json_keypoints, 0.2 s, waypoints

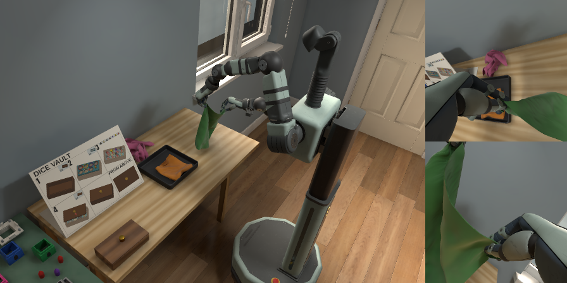R 516 -60 198, 55 37 -75, 79 6 61, 0, tips 12 36 105, 19 42 105, 2 39 106, -10 38 102. L 524 99 306, -11 -26 -96, -75 -61 25, 0, tips 13 -40 105, 22 -43 106, 2 -39 105, -8 -36 47. Base. Camera -263 1276 1194, 41 -67 -62, -82 -57 8
{"right": {"points": [449.3, -103.6, 287.5, 507.7, -60.3, 191.5, 523.5, -59.2, 203.7], "thumb": [11.8, 36.0, 104.8], "index": [19.3, 41.8, 105.4], "middle": [1.9, 39.3, 106.2], "ring": [-10.1, 38.4, 102.1]}, "left": {"points": [537.3, 130.4, 420.9, 516.8, 93.2, 308.2, 531.7, 105.5, 303.2], "thumb": [12.7, -40.1, 104.5], "index": [22.3, -43.0, 105.9], "middle": [2.1, -38.8, 105.0], "ring": [-8.2, -36.2, 46.9]}, "base": [0.0, 0.0, 0.000]}

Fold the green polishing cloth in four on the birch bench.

{"right": {"points": [441.1, -101.4, 278.3, 506.5, -58.8, 186.6, 520.0, -54.1, 200.6], "thumb": [14.1, 51.5, 98.4], "index": [16.6, 33.1, 101.7], "middle": [3.6, 33.5, 103.1], "ring": [-10.2, 39.3, 102.1]}, "left": {"points": [533.1, 123.0, 418.6, 514.2, 93.1, 303.5, 531.0, 103.4, 299.8], "thumb": [14.4, -54.6, 98.8], "index": [17.5, -32.3, 101.6], "middle": [4.8, -34.3, 101.8], "ring": [-8.2, -35.4, 47.6]}, "base": [0.4, -0.2, 0.000]}
